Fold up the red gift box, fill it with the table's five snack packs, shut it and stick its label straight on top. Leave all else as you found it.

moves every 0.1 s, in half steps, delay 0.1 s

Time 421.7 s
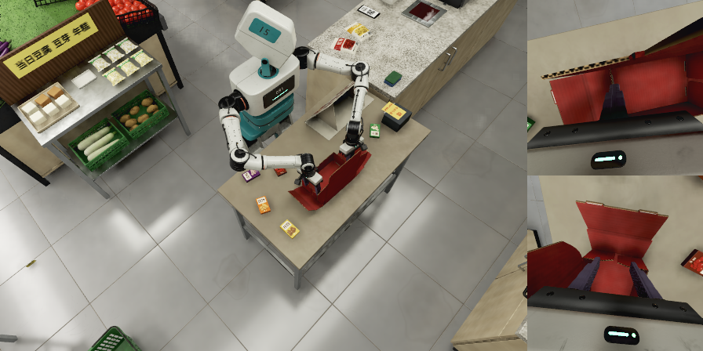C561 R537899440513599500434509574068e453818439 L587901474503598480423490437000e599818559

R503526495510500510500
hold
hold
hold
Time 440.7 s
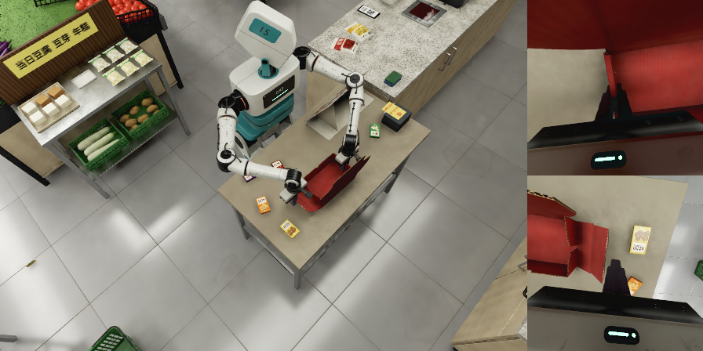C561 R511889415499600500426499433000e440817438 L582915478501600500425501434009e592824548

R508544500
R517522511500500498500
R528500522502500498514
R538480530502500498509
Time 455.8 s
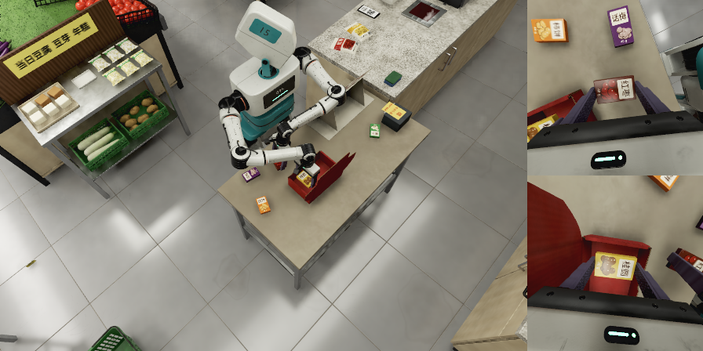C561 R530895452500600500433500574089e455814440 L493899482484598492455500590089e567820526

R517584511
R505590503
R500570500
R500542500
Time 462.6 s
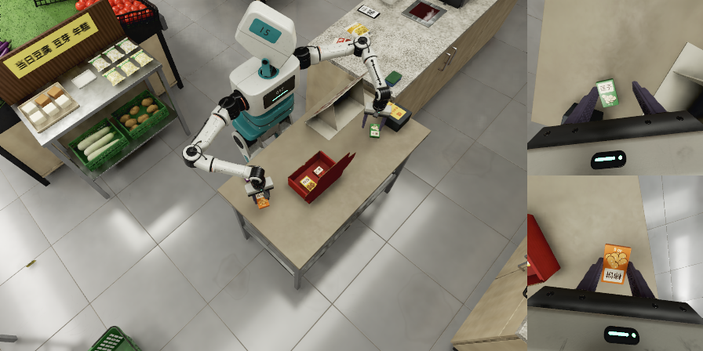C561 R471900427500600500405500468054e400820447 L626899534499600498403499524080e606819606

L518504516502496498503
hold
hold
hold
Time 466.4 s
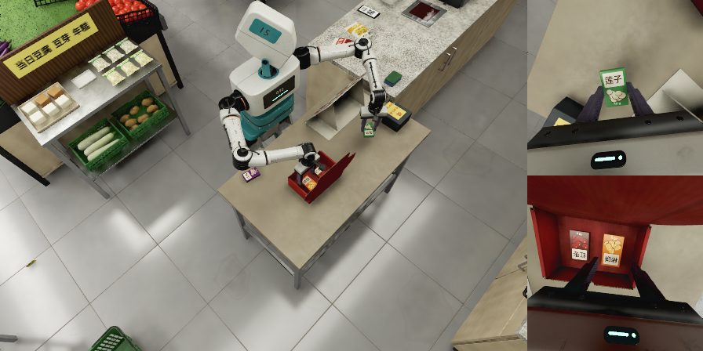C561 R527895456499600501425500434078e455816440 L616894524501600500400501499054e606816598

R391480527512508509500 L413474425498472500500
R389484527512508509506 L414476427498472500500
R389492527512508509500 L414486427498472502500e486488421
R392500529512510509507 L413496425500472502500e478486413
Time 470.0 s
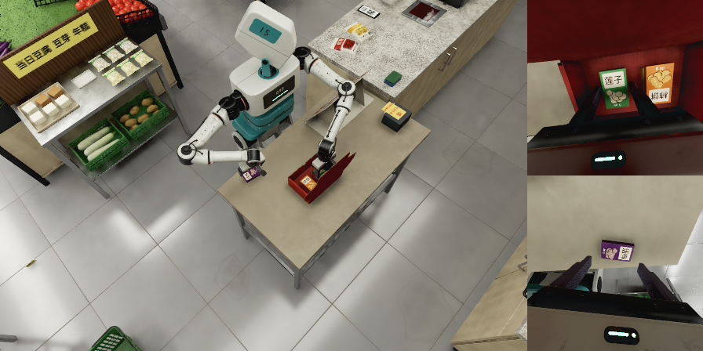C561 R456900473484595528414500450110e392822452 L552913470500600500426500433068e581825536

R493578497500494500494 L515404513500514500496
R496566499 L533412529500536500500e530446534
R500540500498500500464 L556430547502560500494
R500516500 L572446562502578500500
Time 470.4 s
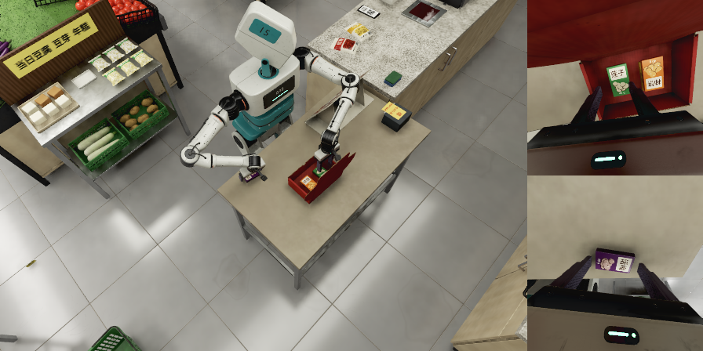C561 R454914473483594528415500447104e395826450 L556895473501600499418500443064e586815541

R502506500 L582454570502586502494
L584456571502588502500
L584458571502588500494e540484585
Re501494496 L584458571502588500500e534486587
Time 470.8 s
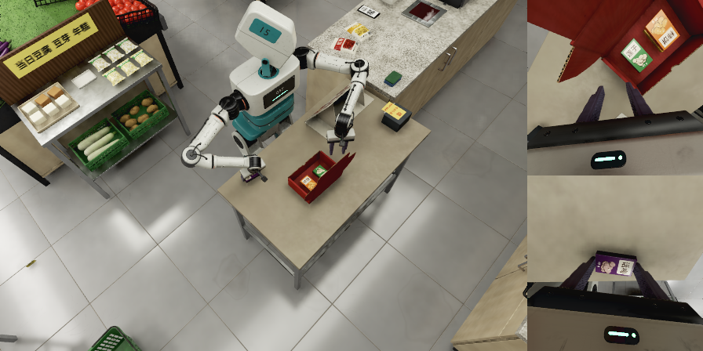C561 R454915473482594528415500447089e396826450 L573884487500600499400500502052e598811558

L584456573502588500494e527490584
L584456571502588500500e521492581
R502488500 L563466553502568500500
R502456500 L530486524502532500500
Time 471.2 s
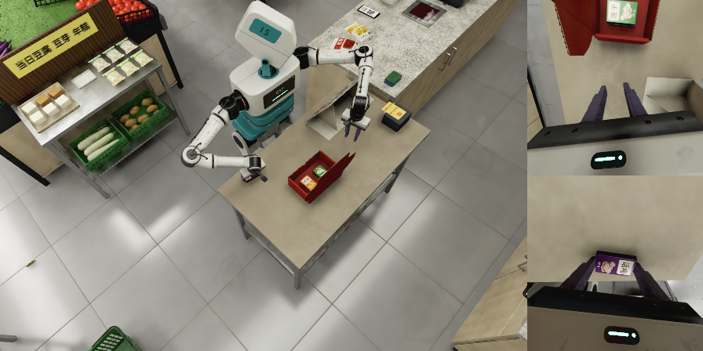C561 R454915473482594528415500447089e396825449 L591874503500600499423500564040e604808578

R500428500 L507498505502508498500
R498418500
R498438500
R500472500
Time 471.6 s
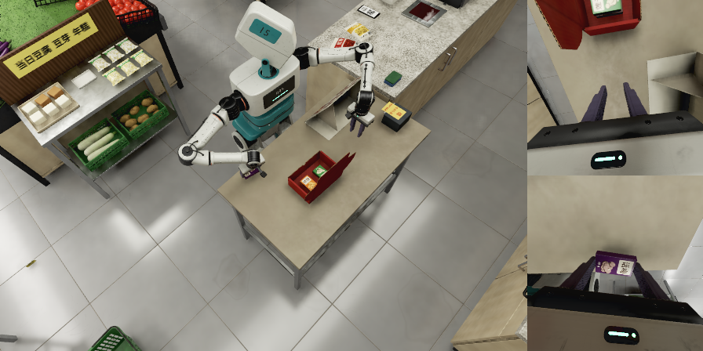C561 R454902473483595527415500447089e392823452 L595872506500600500433500574040e605808581

R500494500
hold
hold
hold
L500500500
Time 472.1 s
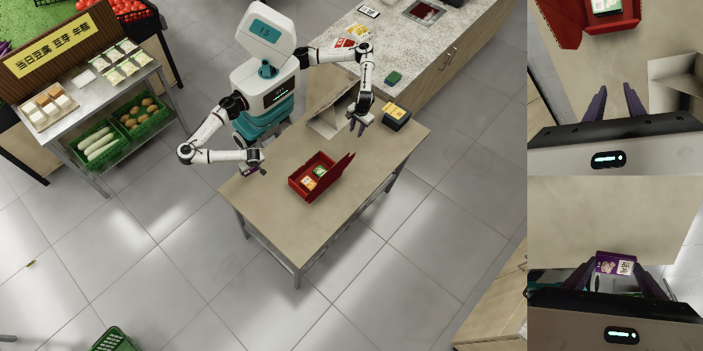C561 R454899473483595527415500447089e392822452 L595873506501600500433500574040e605808581

R500500502
hold
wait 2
R549482491502524500500
R600466479502550500500
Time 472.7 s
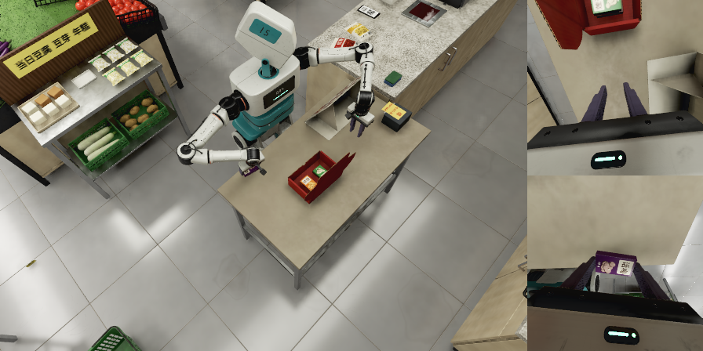C561 R455898473483595528414500449089e392822452 L595872506501600500433500574040e605808581

R621460474500560500500e571478459
R621462474500560498500e572474467
R621464472500560498500
R621470472500560498500
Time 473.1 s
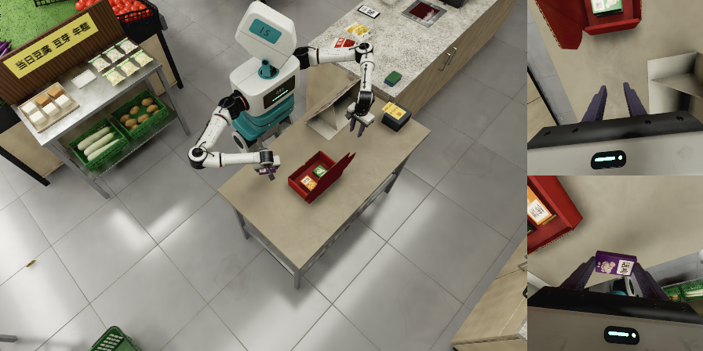C561 R482890467496595532400499491089e407818444 L595873506501600500433500574040e605808581

R622486470499562496500
R622502470500562498500
R622514470500562498500
R622520468498564498500e576500491
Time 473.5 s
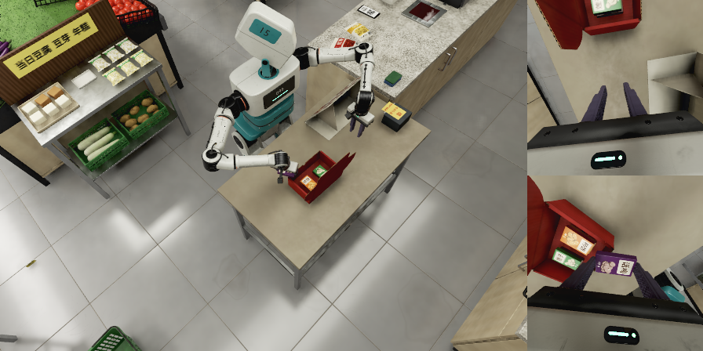C561 R508888461511594531407499537089e424816439 L595872506501600500433500574040e604808581

R612528470497562497500e573500496
R597540474497556497500e559506499
R563562481500534498500e545524500
R532576489500512498500e529536500
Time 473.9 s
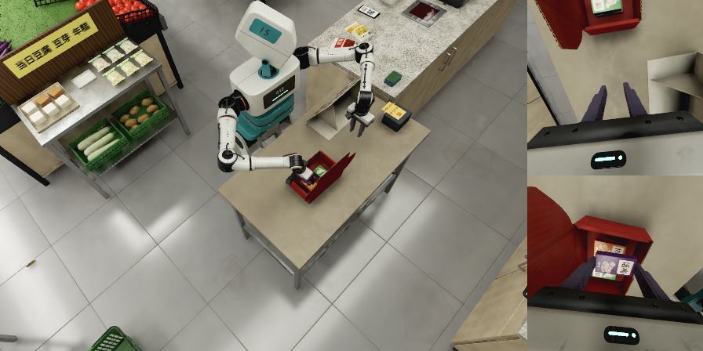C561 R531895455523595523431499572089e440816438 L595873506501600500433500574040e605808581

R509566494e512532499
R500544498e504514499
R498520498e498504500
Re498502500
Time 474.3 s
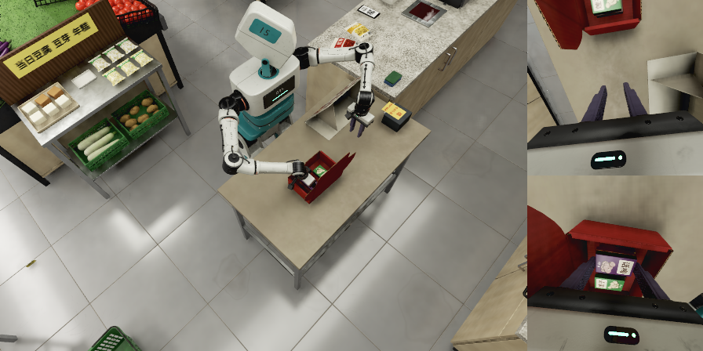C561 R533907455524594522433500574089e445822438 L595873506501600500433500574040e605808581

hold
hold
R500506498498500500514
R500506498498500500511
hold
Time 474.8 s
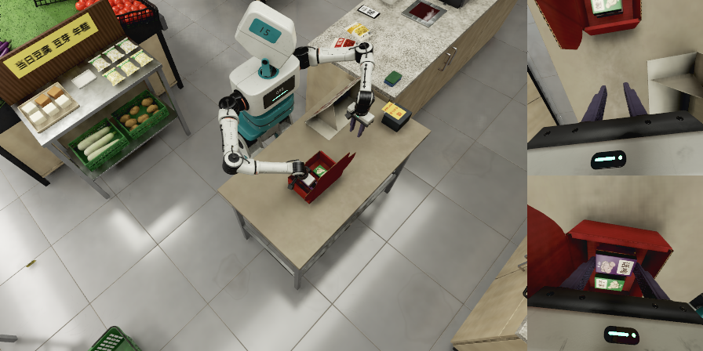C561 R533907455524595522433500574089e445822438 L595872506501600500433500574040e605808581

hold
R498492500 L499494494
R496454499 L492472467499500504500
R492412492500500500493 L483448436499500506500
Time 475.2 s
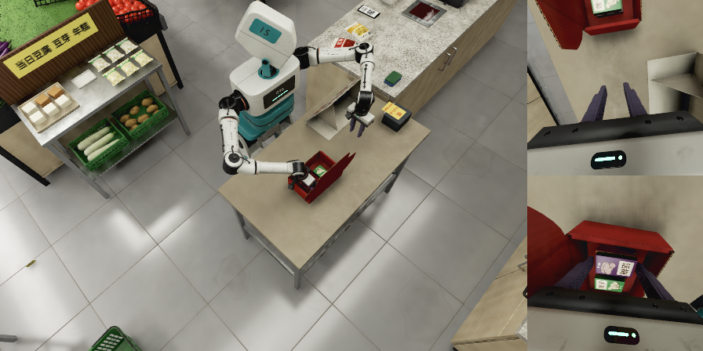C561 R533907454524595522433500574100e445822438 L595872506501600500433500574040e604808580

R481398482497500505500 L478440423500500508500
R469402472492498512492 L477446419500500508500
R461406466491498514500 L478464415499500506500
R456408461489500517492e490446509 L478484411497500507500
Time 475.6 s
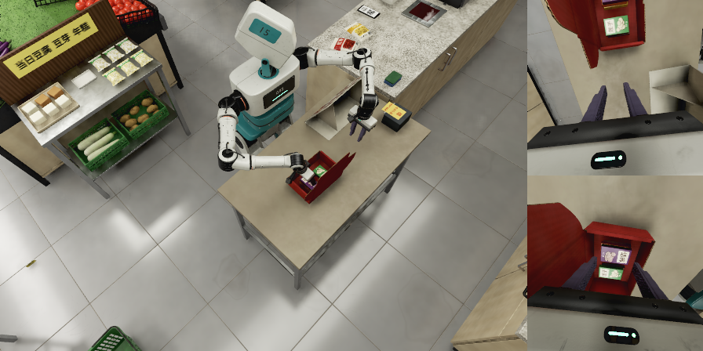C561 R529887451520596519432500574085e441813438 L591860490494600500433496574040e599804565

R453408457489500517500e492448510 L477504407498500509500
R457410456489498517492e498454511 L478514411498500509500
R467420452489498517500e511456512 L485512444
R482434449490500519486 L496506481
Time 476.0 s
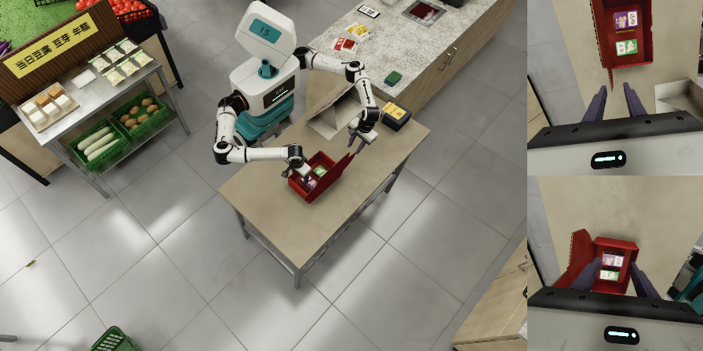C561 R520866441509599511432498573069e439802440 L586859471487599500433491574040e587805544

R511462442485500524500
R538492432481498527485
R551512427481498527500
R557518427481498525500
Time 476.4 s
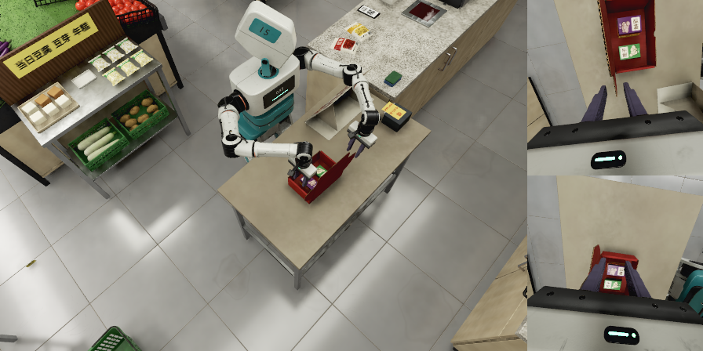C561 R521857428493600501432494573040e453796444 L585860468487599499433492574040e586805543

R544514449486498518500 L500500500
R520508479492500508500
hold
hold
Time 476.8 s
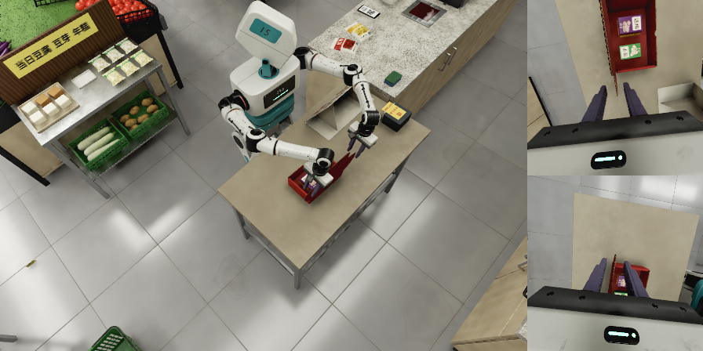C561 R529859418479598493433491574040e473799450 L586860468487599499433492574040e586805543

R502506500498498500490 L500504500500500500490
R502530500 L500528502
R500556500498500500476 L499554504500498502476
R498564500 L499560504e515524511
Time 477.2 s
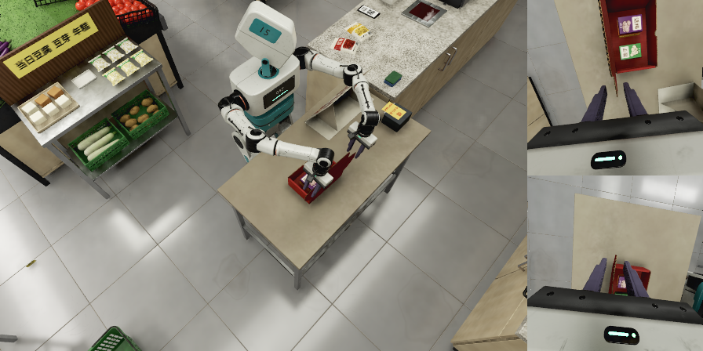C561 R529862418479597491432492573040e473800450 L585863468488599499433492574040e586807543

R498552500500500500479 L498550502500500500466
R498528502 L497526503
hold
R503514497 L500516498
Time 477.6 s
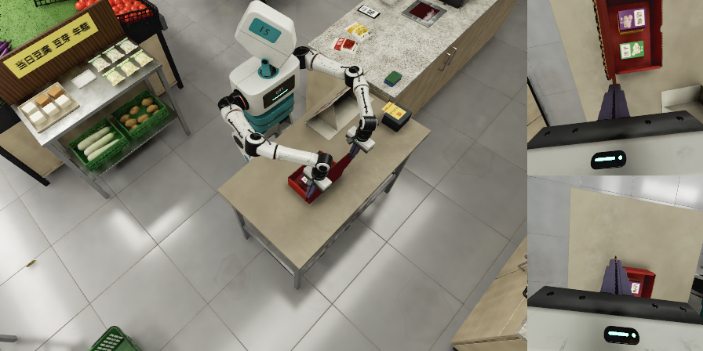C561 R529871419479597491432493573002e472804448 L585871469487599498433493574002e588810545

R502514498500504500500 L500516498500496502500
R497514507498528500500 L495514503502474500500
R491512516498554500500 L489514507503448497500
R489512525497574503500 L483514508503426497500e516490523
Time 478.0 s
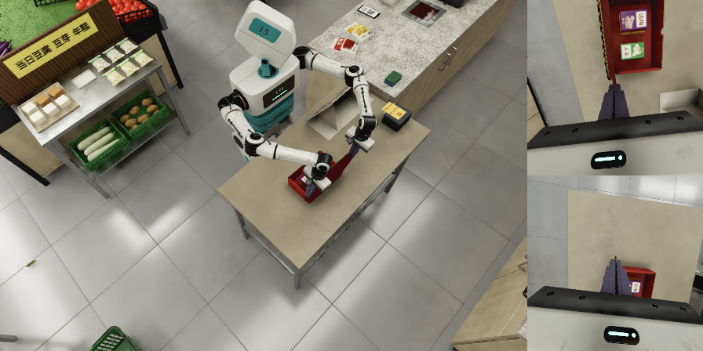C561 R528871419478597492439493579002e472804448 L584871470488599498427493568002e589810546

R491512531497588503500 L477514509505412497500e510484518
R496512536497594505500 L475512506507406496500
R502512536497596505500e507500503 L474512502508404498500
R510512537497596505500 L474512496508406498500
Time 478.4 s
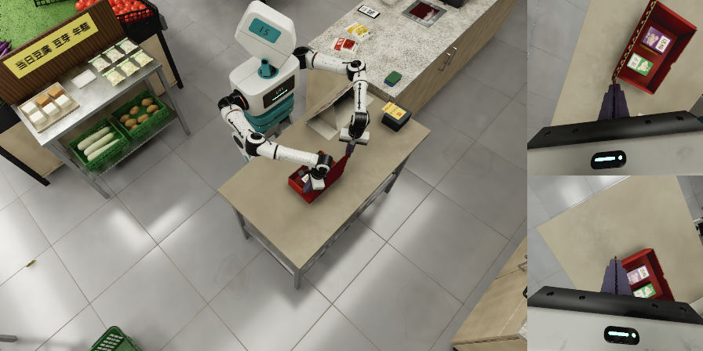C561 R526871426474597503496496600002e473804448 L580871472495600494401495512002e591806550

R514512534497594505500 L474512494508408498500
R519512529497586505500 L477512491508416498500e478492476
R518514525497576503500 L479512490506426499500e476486477
R512516524493560497500 L479514499499440496500
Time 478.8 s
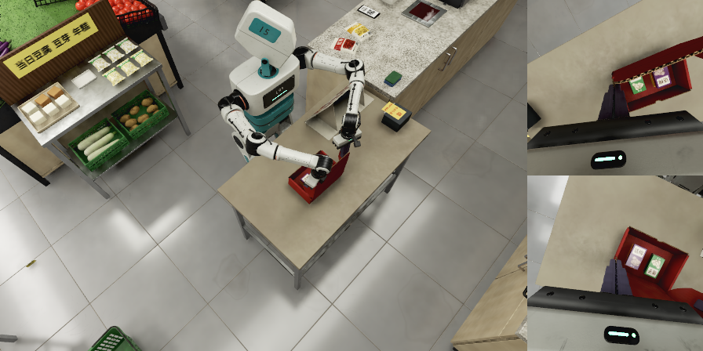C561 R528871433479596517560499580002e473804449 L575871470502600495415499447002e588803547

R501518524488542491500 L477516507492458492500
R489524525482524484500 L475520518485476487500
R479528525477508479500 L475522526480492482500
R473532527472502476500 L472526531476498477500
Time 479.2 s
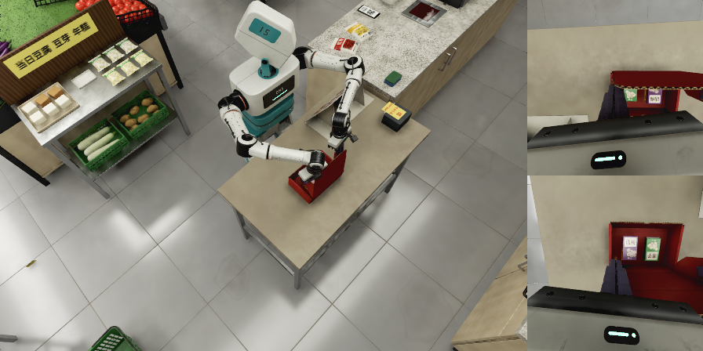C561 R529872439492599513583500556002e461800445 L570872471513598488437499422002e588798549

R473538525469502472500 L472532531473498473500
R473544525466500469500 L474538531469500470500
R472548523464500469500e438494500 L474542531468500468500
R474548522467502471500 L476542530469498470500
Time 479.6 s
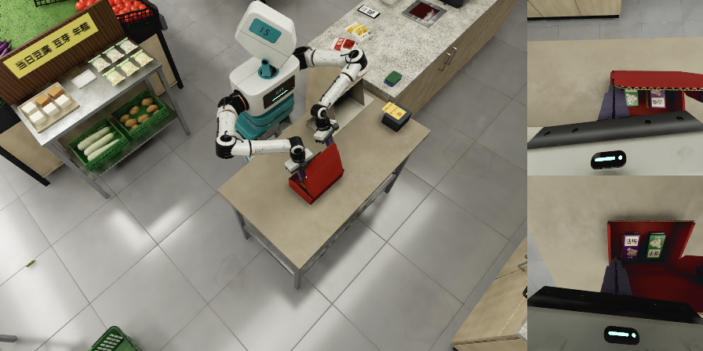C561 R523878444516598486582494557002e440796442 L565877478535586464436494423002e589793554

R480546519471502474500 L479540525471498474500e467520444
R483540514475498479500 L486534518478502476500e465526444
R485532506477492491500 L491526514489508480500e472522459
R488522501482488502518e505522493 L496518511498510484500e480512476
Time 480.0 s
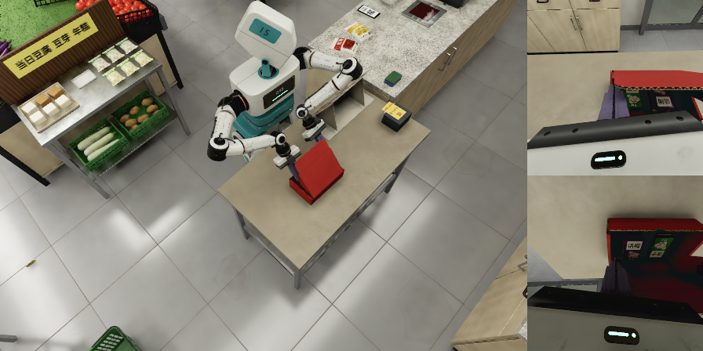C561 R519887449538585463580491560002e433799441 L560884483552565445434490426002e582797542

R491512498489490507500 L499510504503506493500
R495506497496492509500
L500502500503500503500
R493502506506500507500
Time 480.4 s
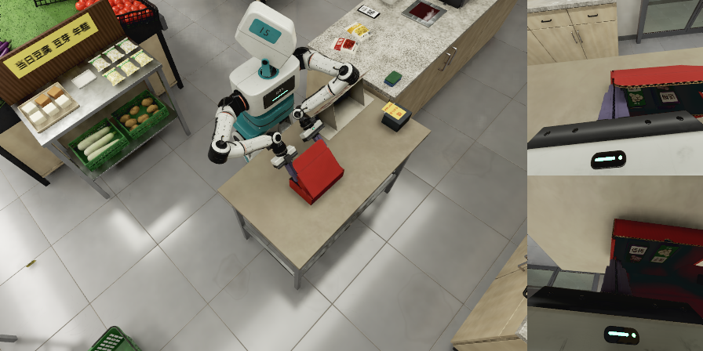C561 R517889449540581457575499567002e434802440 L560886484555559441430495429002e579799538

R485490514513500511500
R475482526521500520500
R465480537531500530500
R459478528533500529500
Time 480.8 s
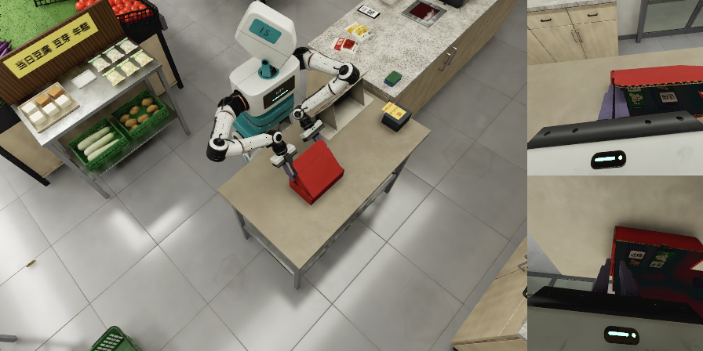C561 R514888452533588464575499567020e432798441 L560886484555560441430495429002e579799539

R449480491520500516500
R448474481506494507508e431498512
R469450528499480506500e467474516
R493426576496468509517e506452517
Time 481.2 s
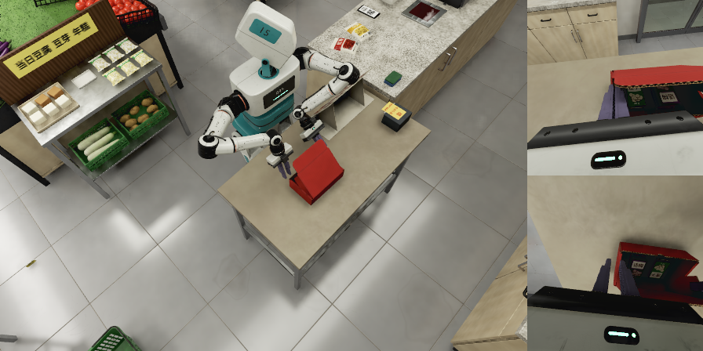C561 R503883453521596479573499568020e422796444 L560886484555560441430495429002e579799539

R499420595494464510500e525442521
R498420597496462511525
R497420595496462511500
R502424590496462511509
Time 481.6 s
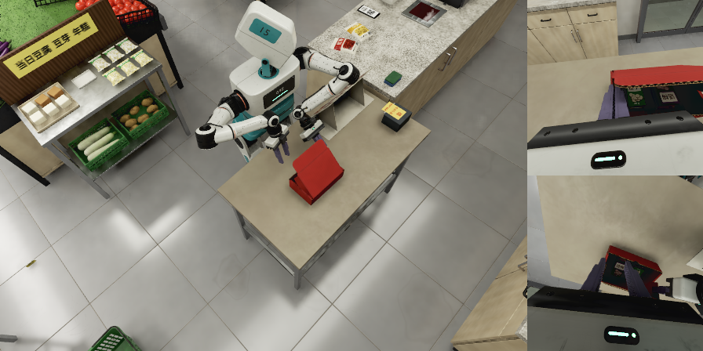C561 R502865471520596481553506584045e424785448 L560886484555560441430495429002e579799539

R510432578498462511500
R525450548498462511510
R549478499496458511500e548494501
R570504457497454513511e552516486
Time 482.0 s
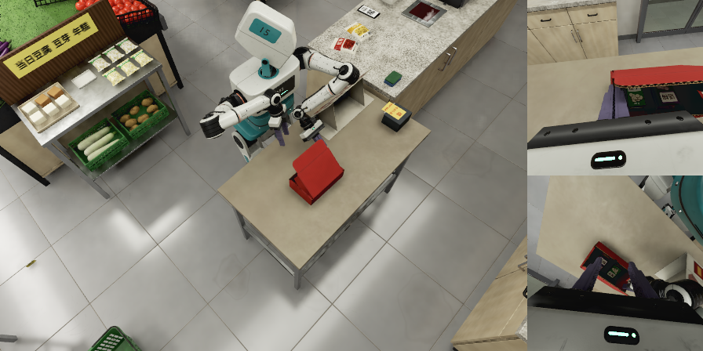C561 R504851487517597483526512596064e432775454 L560886484555560441430495429002e579799539

R583520432497452513500e557532479
R588526420494450512511e561538478
R590528416494452510500e564538483
R576522429494460508500
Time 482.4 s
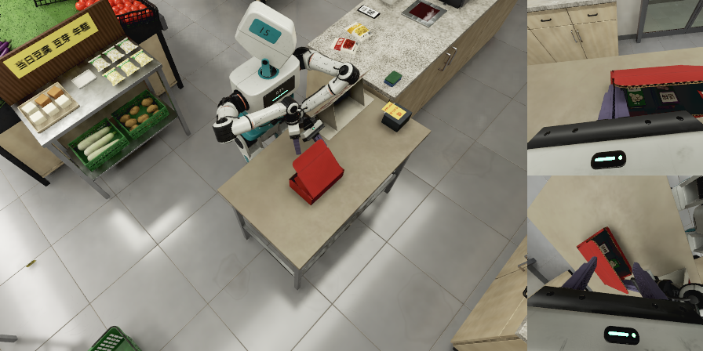C561 R521854474513598487489515598086e445781450 L560886484555560441430495429002e579799539

R541512462497478503500
R512504489
hold
hold
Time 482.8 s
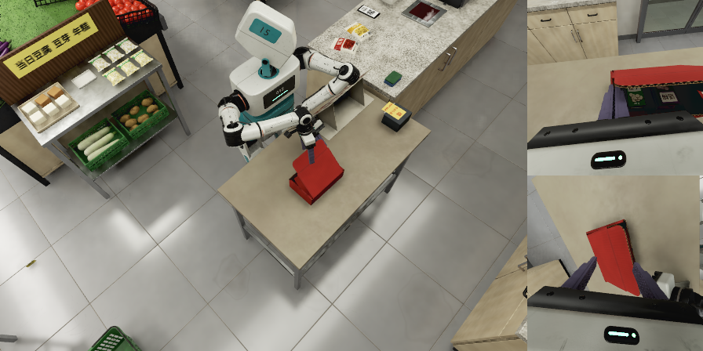C561 R531857465511599487471516594086e453785449 L560886484555560441430495429002e579799539

R503516497 L502504500504504499518
R505528495498498500500 L504504499507506496500
R505522495
L502502500
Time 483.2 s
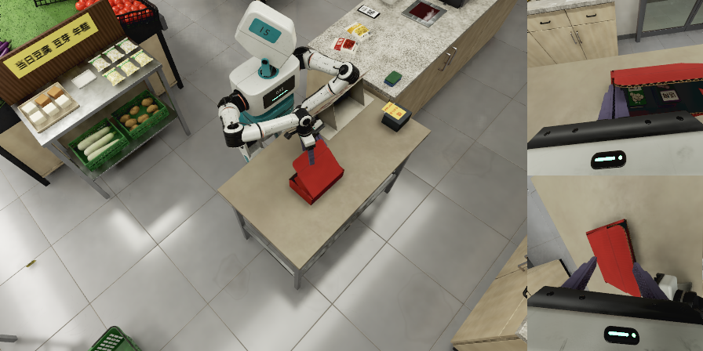C561 R531860464512598486470517594086e453786448 L560886484555560441428498431002e579798539

L492492508508500508500
R500502500 L480482521518500516500
L471480533529500526500
L470480540534500533500
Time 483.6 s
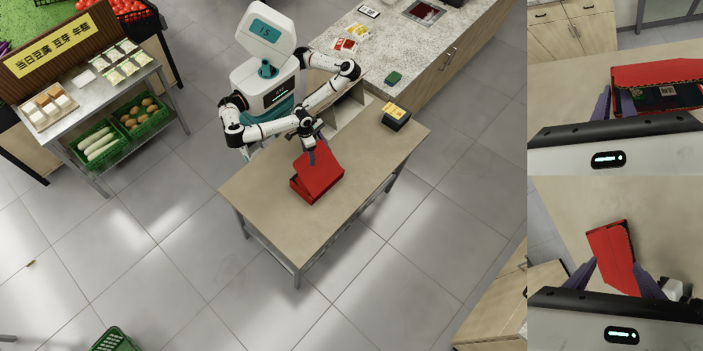C561 R532860464512598486470517594086e453787448 L558885486551567446428499431020e581795542

L502482547524502523500e539470573
L546486549508500508500e545482582
L582496526500492508500e551502591
L601506495499482515503e548518583
